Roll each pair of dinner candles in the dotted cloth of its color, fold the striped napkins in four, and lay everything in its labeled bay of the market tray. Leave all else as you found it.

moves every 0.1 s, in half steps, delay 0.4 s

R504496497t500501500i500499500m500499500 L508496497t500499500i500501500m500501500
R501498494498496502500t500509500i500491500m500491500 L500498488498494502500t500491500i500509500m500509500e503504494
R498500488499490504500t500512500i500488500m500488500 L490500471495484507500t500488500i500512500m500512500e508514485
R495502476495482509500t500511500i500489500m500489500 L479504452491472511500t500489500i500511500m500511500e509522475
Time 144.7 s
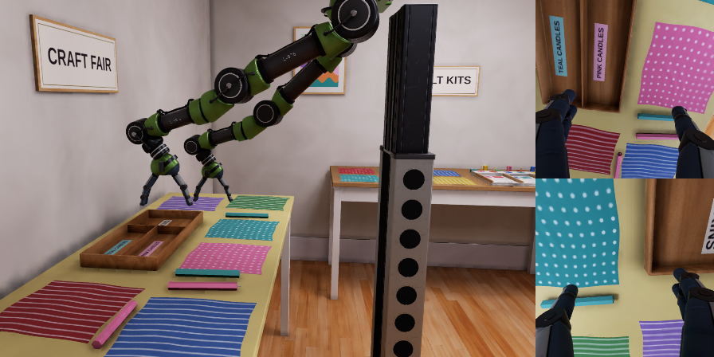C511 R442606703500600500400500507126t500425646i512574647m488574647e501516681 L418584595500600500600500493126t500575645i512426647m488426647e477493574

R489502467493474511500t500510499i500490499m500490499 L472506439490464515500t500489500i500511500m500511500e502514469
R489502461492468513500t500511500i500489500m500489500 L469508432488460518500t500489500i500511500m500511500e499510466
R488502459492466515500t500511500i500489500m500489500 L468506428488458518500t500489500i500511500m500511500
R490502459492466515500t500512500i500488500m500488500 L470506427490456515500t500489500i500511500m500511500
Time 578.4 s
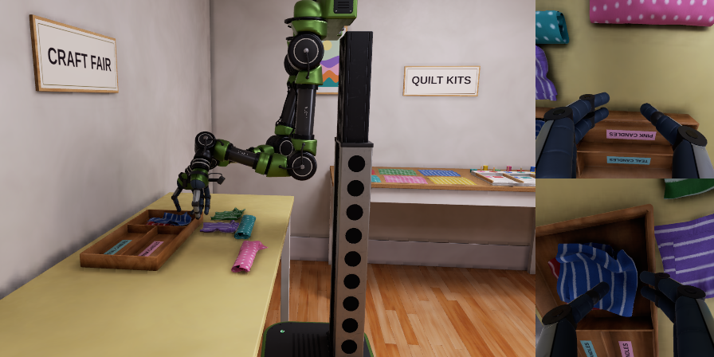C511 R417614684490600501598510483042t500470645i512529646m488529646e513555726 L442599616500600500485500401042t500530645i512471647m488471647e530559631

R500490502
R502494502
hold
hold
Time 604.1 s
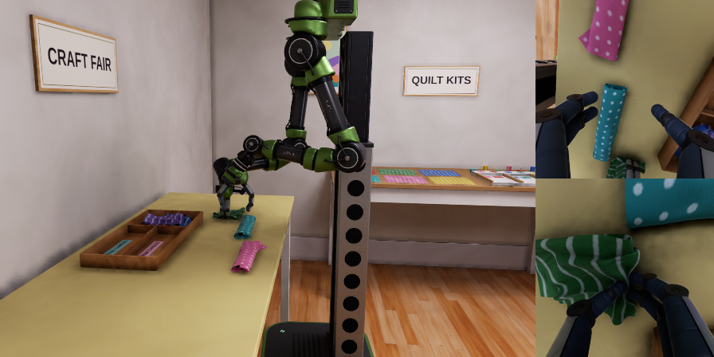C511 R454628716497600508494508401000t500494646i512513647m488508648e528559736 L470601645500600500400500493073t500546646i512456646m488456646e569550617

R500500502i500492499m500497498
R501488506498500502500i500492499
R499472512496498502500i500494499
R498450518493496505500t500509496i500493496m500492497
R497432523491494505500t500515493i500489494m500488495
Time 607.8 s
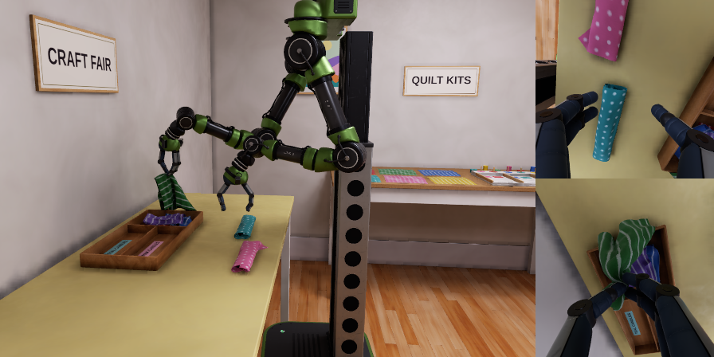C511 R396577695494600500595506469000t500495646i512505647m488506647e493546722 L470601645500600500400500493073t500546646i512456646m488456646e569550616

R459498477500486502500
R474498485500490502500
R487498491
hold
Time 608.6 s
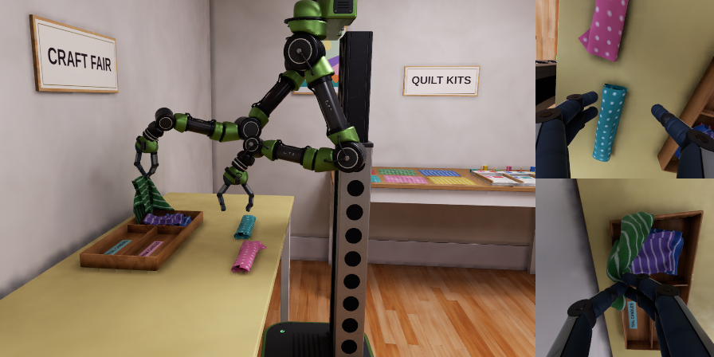C511 R377578684493600501599507490000t500495646i512505647m488506647e477534716 L470601645500600500400500493073t500546646i512456646m488456646e569550616

R502498504
hold
hold
hold
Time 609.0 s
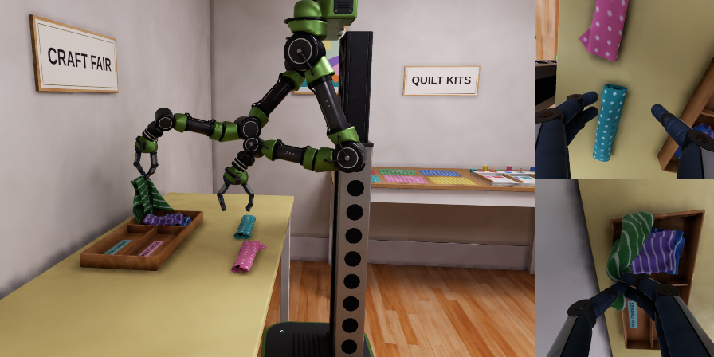C511 R377578684493600500599507490000t500495646i512505647m488506647e477534716 L470601645500600500400500493073t500546646i512456646m488456646e569550616

hold
R502496502 L502496502
R502488502e498488500 L502488502e498492500
R502474502e498474500 L502474502e498478500
R502456502e498458500 L502458502e496462502
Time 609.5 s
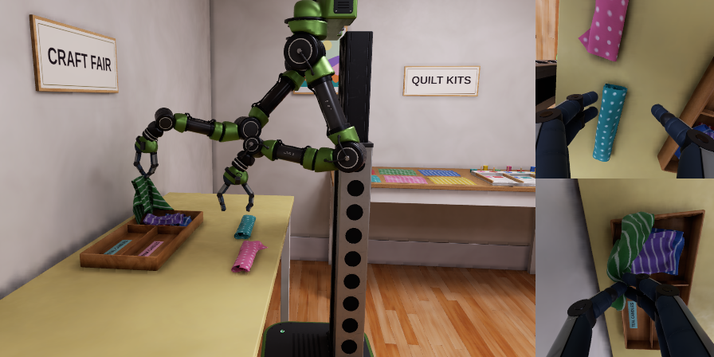C511 R377578684493600500599507490000t500495646i512505647m488506647e478534716 L470601645500600500400500493073t500546646i512456646m488456646e569550616

R502442502e496448498 L502444502e496454502
R504436502e496444498 L502438502e496450502
R504436502e496444498 L502438502e496450502
R502444502e498446498 L502444500e496450502
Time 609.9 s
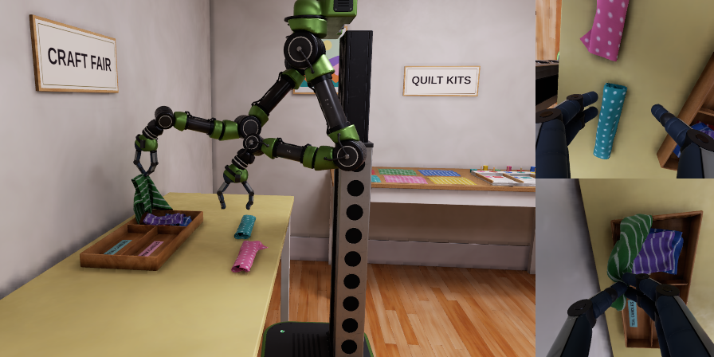C511 R377575684493600500599507490000t500495646i512505647m488506647e478533716 L470599645500600500400500493073t500546646i512456646m488456646e569548616

R502450502e498446500 L502448500e498450502
R502450502e498446500 L502450502e498450502
R502448502e498446500 L502450502e498450500
R502448502e498446500 L502448502e498450500
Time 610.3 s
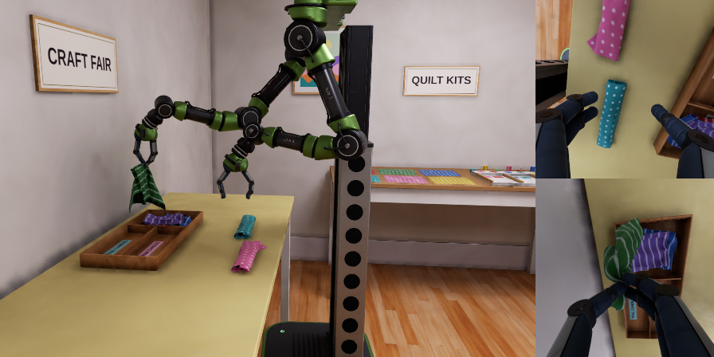C511 R377563684493600500599507490000t500495646i512505647m488506647e477522716 L470587645500600500400500493073t500546646i512456646m488456646e569538616

R502452502e498446500 L502454502e498450500
R502466502e498454500 L502466502e498456500
hold
hold
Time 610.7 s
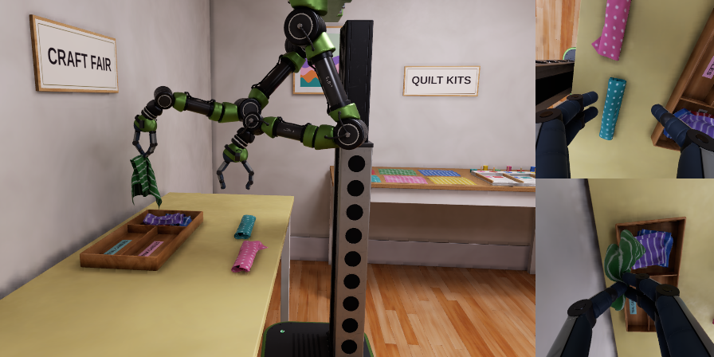C511 R377556684493600500599507490000t500495646i512505647m488506647e477515716 L470580645500600500400500493073t500546646i512456646m488456646e569531616

R502496502500500500500
R502496502
hold
hold
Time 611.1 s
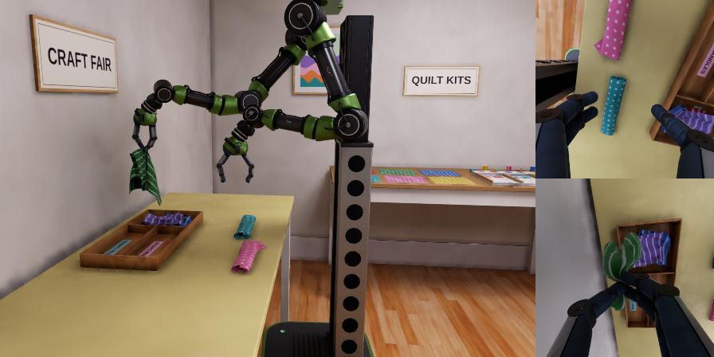C511 R377551684493600501599507490000t500495646i512505647m488506647e477507716 L470574645500600500400500493073t500546646i512456646m488456646e569523616

hold
hold
hold
hold
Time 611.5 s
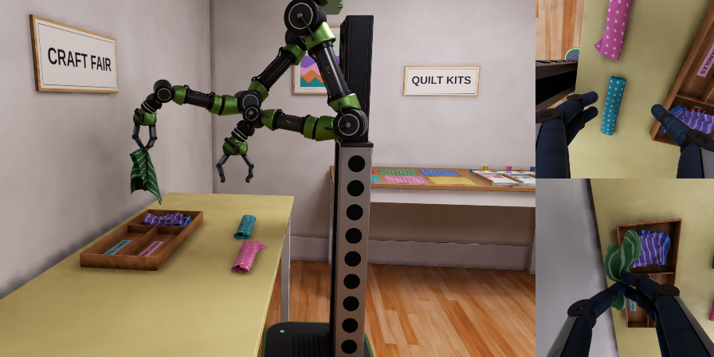C511 R377551685493600501599507490000t500495646i512505647m488506647e477507716 L470574645500600500400500493073t500546646i512456646m488456646e569523616

hold
hold
hold
hold
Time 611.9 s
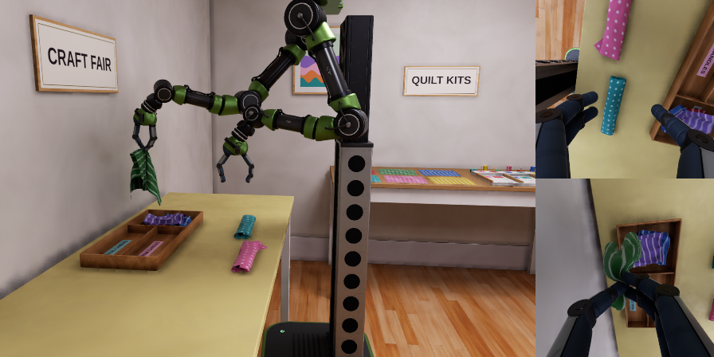C511 R377551685493600501599507490000t500495646i512505647m488506647e477507716 L470574645500600500400500493073t500546646i512456646m488456646e569523616

hold
hold
hold
hold
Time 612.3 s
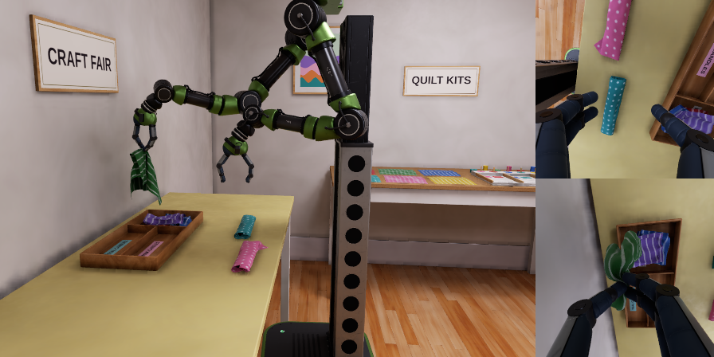C511 R377551685493600501599507490000t500495646i512505647m488506647e477507716 L470574645500600500400500493073t500546646i512456646m488456646e569523616

hold
hold
hold
hold
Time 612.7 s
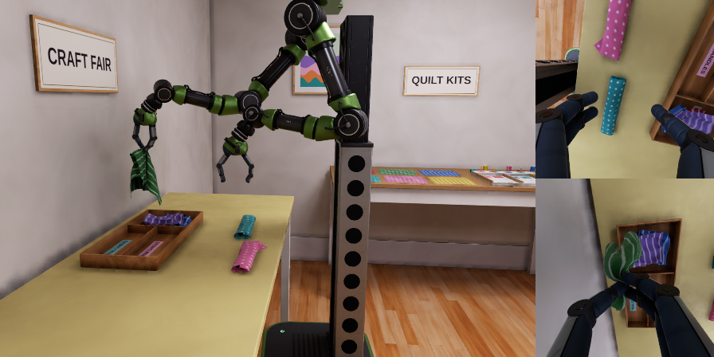C511 R377551685493600501599507490000t500495646i512505647m488506647e477507716 L470574645500600500400500493073t500546646i512456646m488456646e569523616

hold
hold
hold
hold
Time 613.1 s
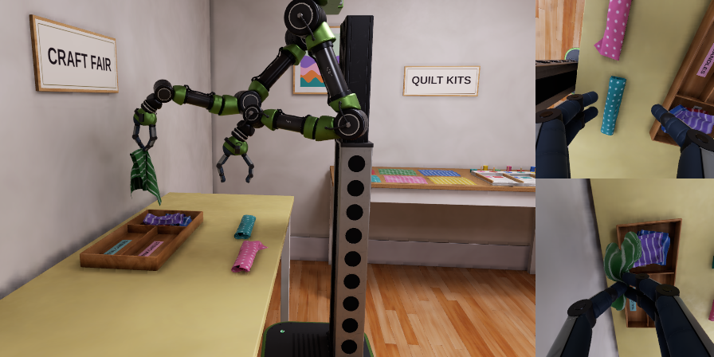C511 R377551685493600501599507490000t500495646i512505647m488506647e477507716 L470574645500600500400500493073t500546646i512456646m488456646e569523616

hold
R510498515500504500500
R520498530498510502500
R532500553498516502500
R542500567498522504500
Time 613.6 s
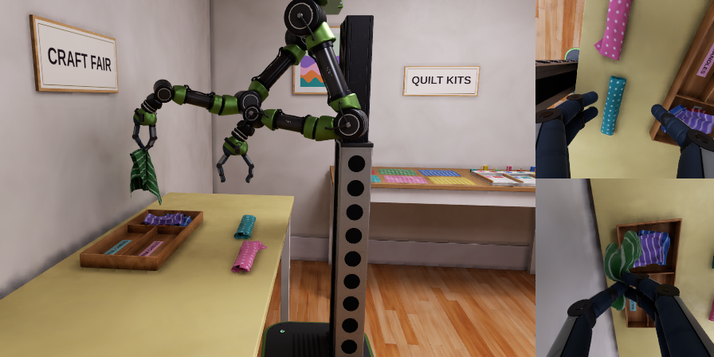C511 R377551685493600501599507490000t500495646i512505647m488506647e477507716 L470574645500600500400500493073t500546646i512456646m488456646e569523616

R545500577498524504500
R548500581498526504500
R548500583498526504500
R548500581498526504500
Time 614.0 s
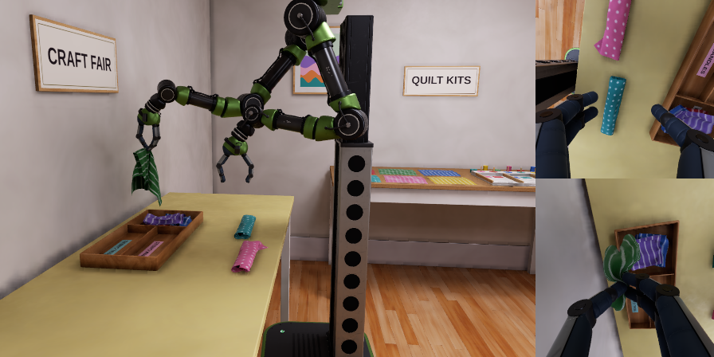C511 R380551690492600500598508484000t500495646i512505647m488506647e480510718 L470574645500600500400500493073t500546646i512456646m488456646e569523616

R548500579498526504500
R545502577496528504500
R545504571496530504500
R542506566495532507500
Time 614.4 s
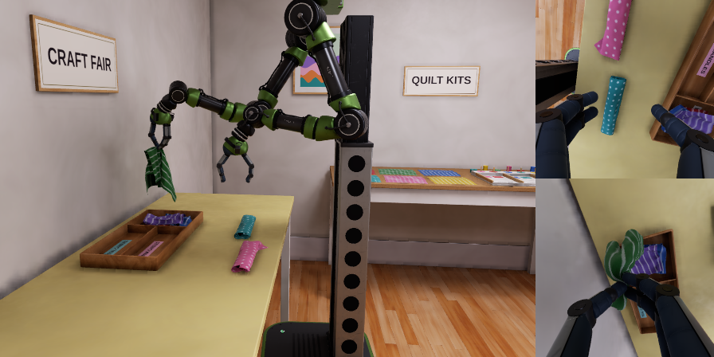C511 R388551704489599500594511469000t500495646i512506647m488506647e489518724 L470574645500600500400500493073t500546646i512456646m488456646e569523616

R537506554493538509500
R531508545491542509500
R529508539489544509500
R527510537489544509500
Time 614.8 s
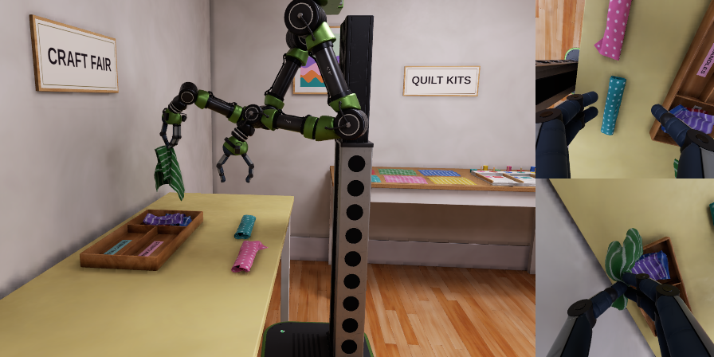C511 R395551717486599500587512453000t500495646i512506647m488506647e497523730 L470574645500600500400500493073t500546646i512456646m488456646e569523616

R527510537489544509500
R529510537491544509500
R529510537491544509500
R531510537489544511500
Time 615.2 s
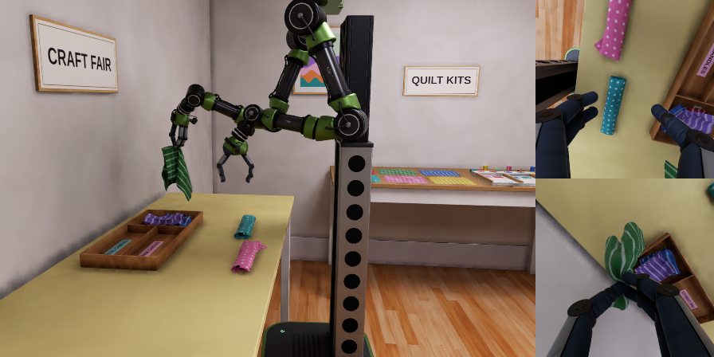C511 R401553725480598499572513432000t500495646i512506647m488505647e504526733 L470574645500600500400500493073t500546646i512456646m488456646e569523616

R529510537489544511500
R528510535489544511500
R528510533489544509500
R528510531489544509500
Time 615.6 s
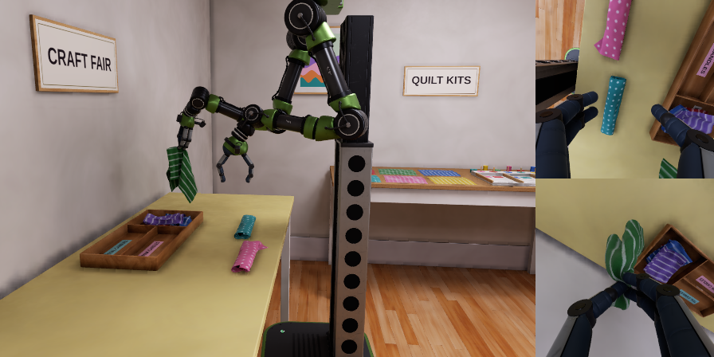C511 R405555731474597498551512415000t500495646i512506647m488505647e508528735 L470574645500600500400500493073t500546646i512456646m488456646e569523616

R528512529489544509500
R525510525491542509500
R518506518495530507500
hold
